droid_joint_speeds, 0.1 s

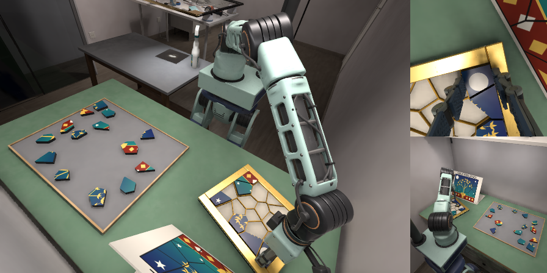R joints -33 67 20 60 -22 56 -18, 504 443 44, 1 0 -100, 95 -30 1, 46. Torso joints 405. Base. Camera 754 327 628, -62 -33 -71, -56 82 11

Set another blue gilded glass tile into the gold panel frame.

[0.00, 0.00, 0.00, 0.00, 0.00, 0.00, 0.00, 0.56, 0.000, 0.000, 0.000, 0.00]
